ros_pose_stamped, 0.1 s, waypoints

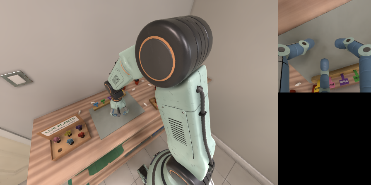R 403 86 975, 3 3 -100, 77 63 4, 44, tips 0 -30 147, 26 15 146, -26 15 146. Base. Head -33 46. Camera 39 166 1535, 58 -38 -72, -55 -84 0
pose: {position: {x: 0.4035, y: 0.0859, z: 0.9747}, orientation: {x: 0.429, y: 0.903, z: 0.019, w: 0.008}}
gripper: {position: 0.0437}
thumb: {thumb_x: 0.0000, thumb_y: -0.0299, thumb_z: 0.1469}
index: {index_x: 0.0259, index_y: 0.0147, index_z: 0.1461}
middle: {middle_x: -0.0258, middle_y: 0.0149, middle_z: 0.1462}
base: {forward: 0.0000, left: 0.0000, turn_left: 0.000}
head: {pan: -0.582, tilt: 0.807}

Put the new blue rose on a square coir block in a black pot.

pose: {position: {x: 0.4101, y: 0.1657, z: 0.9746}, orientation: {x: 0.419, y: 0.907, z: 0.029, w: 0.005}}
gripper: {position: 0.0435}
index: {index_x: 0.0261, index_y: 0.0147, index_z: 0.1460}
middle: {middle_x: -0.0259, middle_y: 0.0150, middle_z: 0.1461}
base: {forward: -0.0001, left: 0.0000, turn_left: 0.000}
head: {pan: -0.568, tilt: 0.807}
